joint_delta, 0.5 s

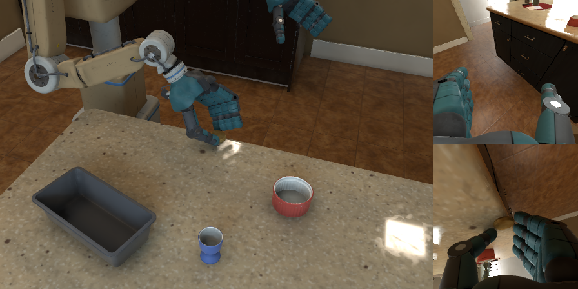R joints -2 18 119 14 -76 -61, 514 -316 33, 63 -1 -78, 27 94 21, 36, tips 0 -33 180, 43 28 183, 14 28 183, -14 28 183, -43 28 183. L joints 12 30 94 63 -56 50, 627 263 81, 66 -51 -55, -62 -78 -2, 156, tips 0 97 180, 43 -93 183, 14 -93 183, -14 -93 183, -43 -93 183. Torso joints 638. Camera 772 -1182 741, -22 73 -64, 95 31 2

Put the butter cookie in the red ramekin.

R494494505496501510485t500509500i500490500m500490500r500490500l500490500 L500500501500500501500
